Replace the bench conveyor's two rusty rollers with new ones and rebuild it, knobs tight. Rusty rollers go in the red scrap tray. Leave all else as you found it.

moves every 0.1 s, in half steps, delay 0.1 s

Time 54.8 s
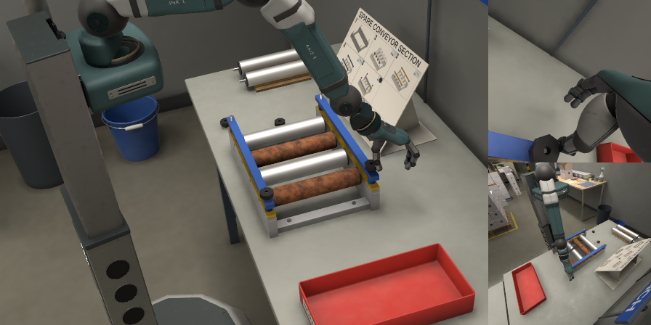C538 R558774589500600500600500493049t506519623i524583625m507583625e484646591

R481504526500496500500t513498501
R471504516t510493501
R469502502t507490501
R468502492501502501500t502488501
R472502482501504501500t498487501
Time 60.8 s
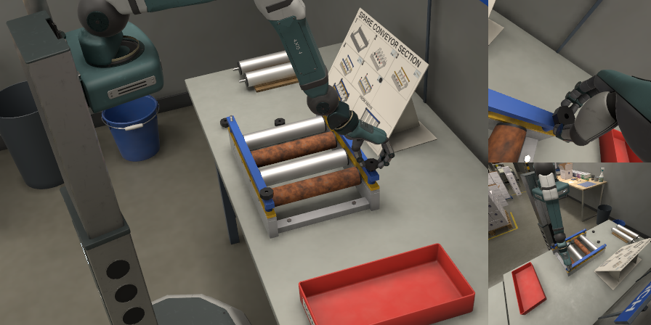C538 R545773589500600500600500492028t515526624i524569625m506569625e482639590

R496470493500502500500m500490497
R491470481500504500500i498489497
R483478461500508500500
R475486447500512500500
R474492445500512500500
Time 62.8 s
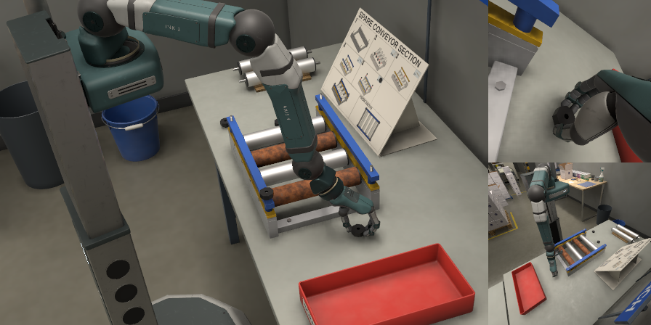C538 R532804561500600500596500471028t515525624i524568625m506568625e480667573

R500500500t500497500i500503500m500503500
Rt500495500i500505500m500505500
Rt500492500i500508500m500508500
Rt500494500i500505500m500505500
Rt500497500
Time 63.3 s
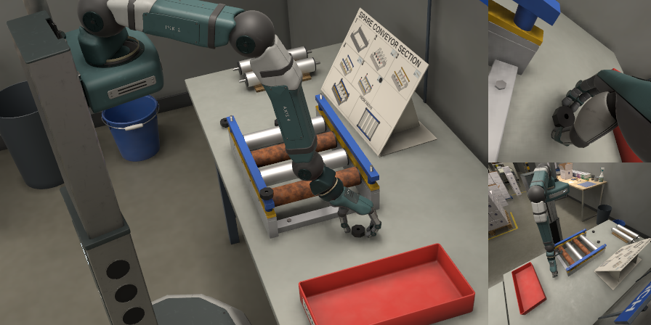C538 R532804561500600500596500471043t515518624i524576625m506576625e480667573

hold
hold
R500484500t500498500i500503500m500502500
R499466501t500496500i500505500m500504500
R486448502
R469434507t500497500m500503500
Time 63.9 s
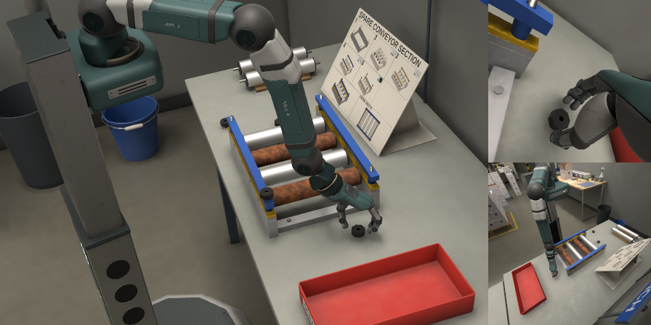C538 R531798561500600500596500471051t515514624i524580625m506579625e480660572

R453424511
R441420513t501498500i500501500m500502500
R436420513501502501500
R434420515i500501500
R432424515t500499500
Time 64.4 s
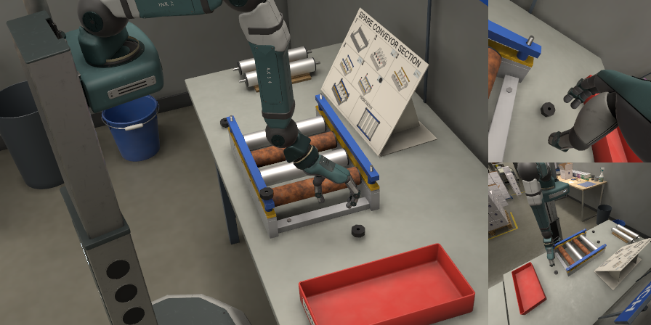C538 R515776564500600500595500470055t515512624i524581625m506582625e478636572

R430432516500502500500i500501500m500501500
R434448515
R443466512
R457484510
R466496507501502501500t500499500
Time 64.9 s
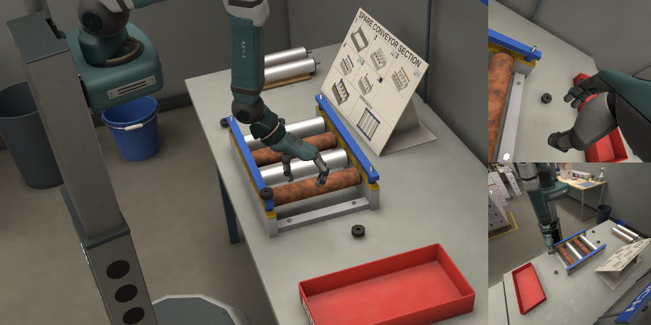C538 R499764568501600500595499469056t515511624i524582625m506583625e474623572

R459500508
R450500511
R454500510
R461502509500502500500
R459508508
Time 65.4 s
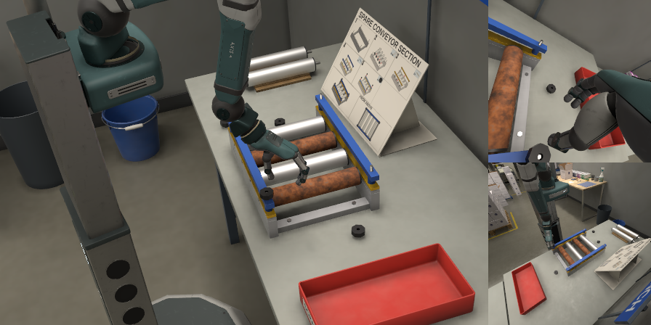C538 R488764570500600500595500467057t515511624i524582625m506583625e474624571

R453516508500502500500
R454532507500502500500
R460548504500502500500
R479548501500502500500
R494538500
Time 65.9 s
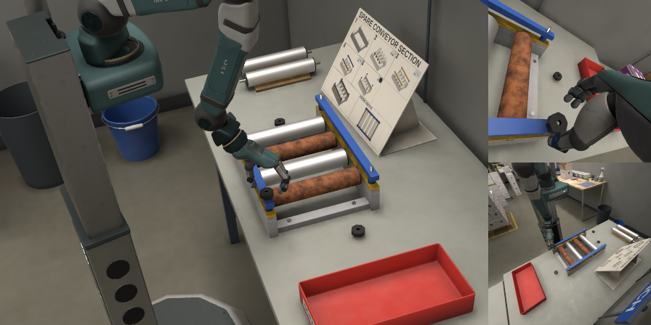C538 R477773572500600500594499466057t515511624i524582625m506583625e477637568

R500520500
R499506501
hold
hold
R516500477500504500500
R533498456499508501500
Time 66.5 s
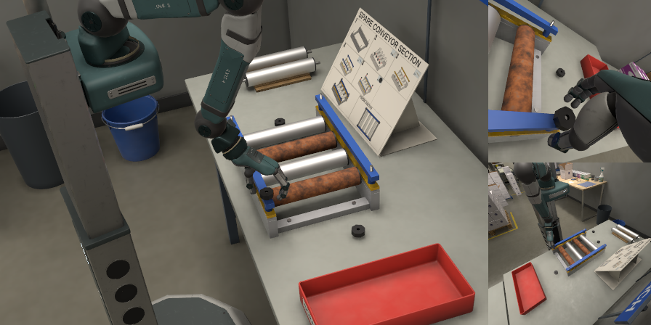C538 R477776571500600500594500465057t515511624i524582625m506583625e477640566

R533498459501508501500
R528498471
R530498486t500508500
R533498497499496499500t503510500
R531498510499494499500t507512500
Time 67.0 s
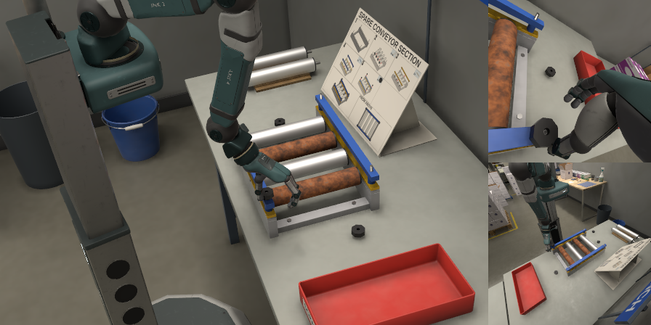C538 R485775564499600500592501461063t507504623i524582625m506583625e476636565

R526500519500494500500t511511501
R512502527501492501500t514506501
R499502531500492500500t513500501
R486500529500494500500t510496501
R476500525501496499500t506493501
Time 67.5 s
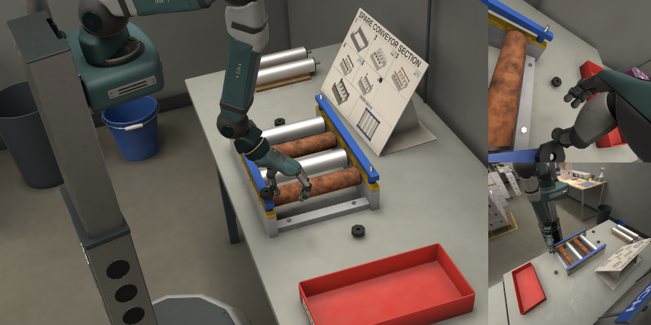C538 R490775570500600499595500469047t518520624i524582625m506583625e478636571

R470502514500500500500t502491501
R467502503500502500500t498489500
R468502492500506500500t495489500
R474502481500508500500t493489500
R485500473500510500500t489492500
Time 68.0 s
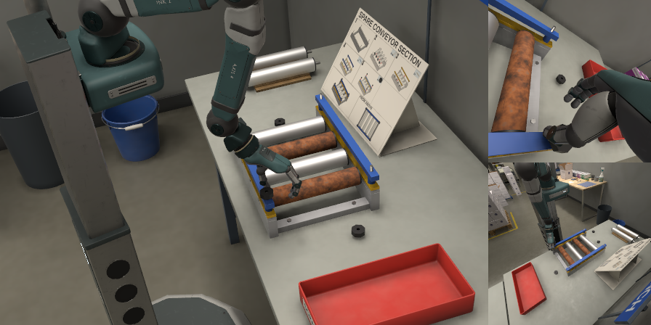C538 R483775571500600500594500467057t527510624i524582625m506583625e477638568

R497500467500510500500t488497500
R511500471500506500500t489502500
R521500478500504500500t490506500
R529498487499500499500t494509500
R533498497499496499500t498511500
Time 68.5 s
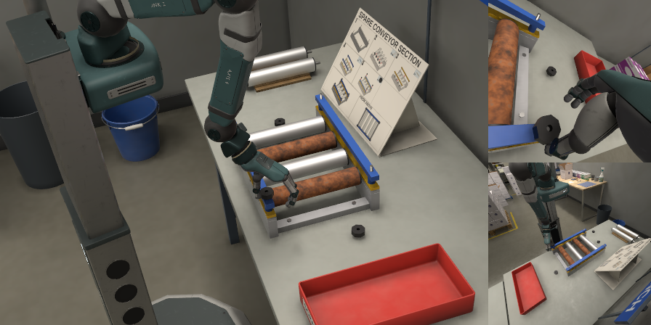C538 R484775564500600500592500461066t510502624i524582625m506583625e475637564

R529500511500494500500t502512501
R525500521500492500500t507511501
R512500527500492500500t511507501
R500500533500492500500t512502501
R488502531500494500500t512497501
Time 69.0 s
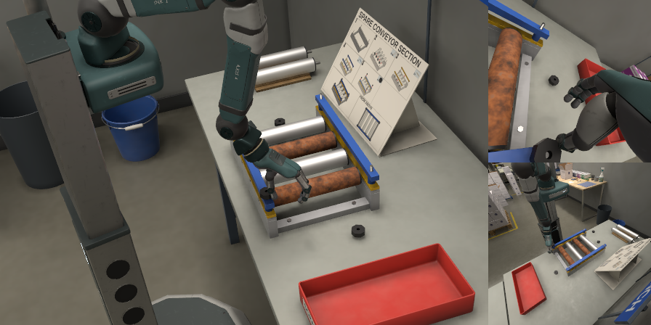C538 R490775568500600499595500467048t509520623i524582625m506583625e477635570

R476502525500496500500t510493501
R467502514t507489501
R466502504500502500500t502486501
R465504492500506500500t496485501
R471502481500510500500t494486500
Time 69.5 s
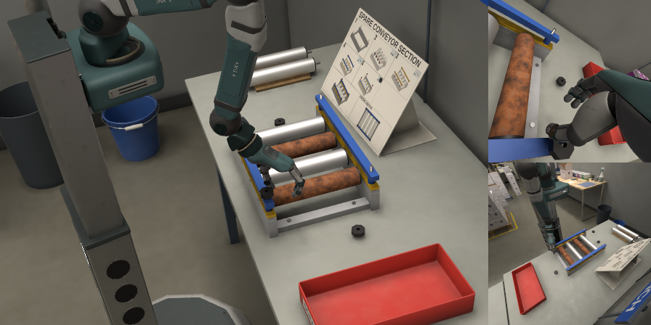C538 R485775572500600499595500469051t527516624i524582625m506583625e478637569

R484502474500510500500t488490500
R498500469500508500500t488496500
R509500472500506500500t490501500
R519500477500504500500t491506500
R526498487500500500500t493509500
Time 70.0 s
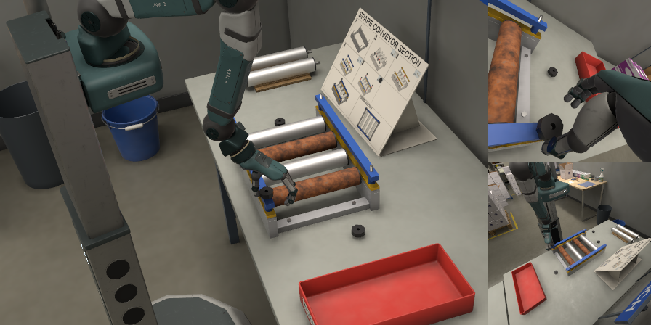C538 R482775565499600500592500461068t515500624i524582625m506583625e475637564

R533498497499496499500t497511500
R531500510500494500500t502512500
R525500521500492500500t506512501
R513500529500492500500t511509501
R500500533500492500500t512503502
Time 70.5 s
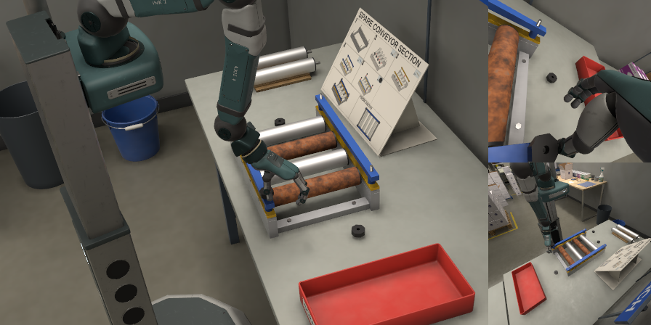C538 R490775567500600500594500466052t505515623i524582625m506583625e477635568

R488502531500494500500t513498501
R476502525500496500500t511493501
R467502514500500500500t507490501
R466502504500504500500t502487501
R466504493500506500500t497485501
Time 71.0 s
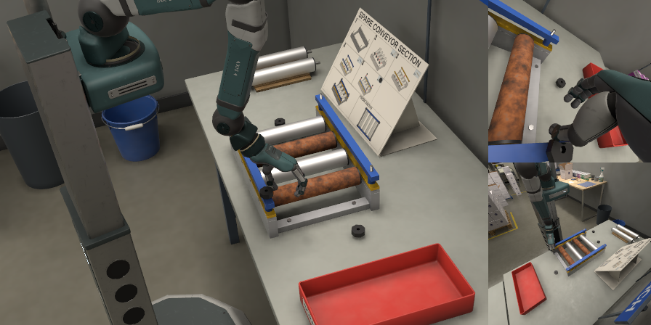C538 R486774572500600500595500469046t525521624i524582625m506583625e478636570

R472502482500508500500t494485501
R482502487t492487500
Rt491494500
R500500500t490499499
Rt489503500
